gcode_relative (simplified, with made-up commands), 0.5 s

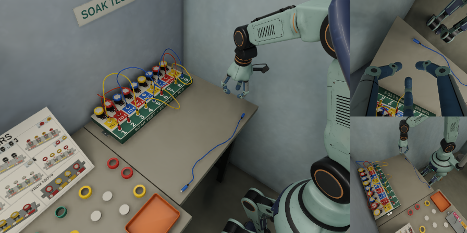R 380 -189 130, 1 -3 -100, -12 99 -3, 36, tips 0 -25 146, 23 13 146, -24 13 147. Base. Camera 119 489 781, 43 -49 -76, -77 -64 -3

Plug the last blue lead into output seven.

G91 G1 X-34.8 Y1.9 Z-65.2 A-0.2 B0.1 C6.4 S36.0
